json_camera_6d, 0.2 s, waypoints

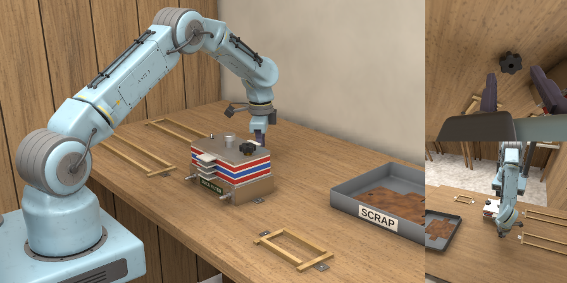R 136 4 1632, 5 94 34, -19 35 -92, 47. Base. Camera 634, -5 -94 -35
{"arm": {"position": [0.136, 0.004, 1.632], "rotation": [0.979, 0.017, -0.202, -0.195, 0.348, -0.917], "gripper": 0.047}, "base": [0.000, 0.000, 0.000]}

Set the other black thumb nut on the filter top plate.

{"arm": {"position": [0.136, 0.008, 1.633], "rotation": [0.977, 0.022, -0.213, -0.207, 0.349, -0.914], "gripper": 0.047}, "base": [0.000, 0.000, 0.000]}
